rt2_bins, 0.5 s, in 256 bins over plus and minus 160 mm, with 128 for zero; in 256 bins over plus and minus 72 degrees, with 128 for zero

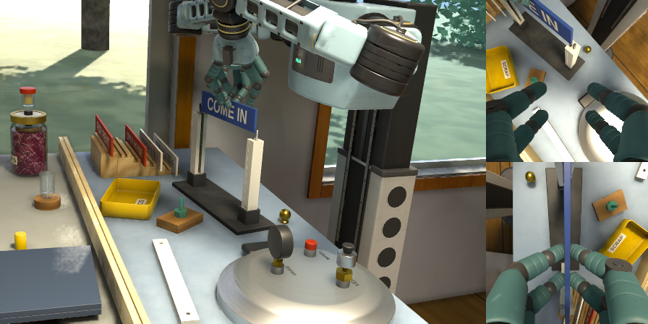R 298 -60 267, 2 5 -100, 99 15 3, 0, tips 19 -7 130, 19 8 131, -19 7 130, -19 -8 130. L 363 148 332, -27 -32 -91, -76 66 0, 43, tips 18 30 131, 19 -30 131, -19 -30 131, -19 30 131. Base. Camera 826 1220 556, -39 -87 -30, -92 39 8

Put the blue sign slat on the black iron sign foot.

0 128 126 119 127 127 129 255 128 128 128 128 128 128 128 128 128 128 128 128 128 128 128 128 128 128 156 128 128 128 128 128 128 128 128 128 128 128 128 128 128 128
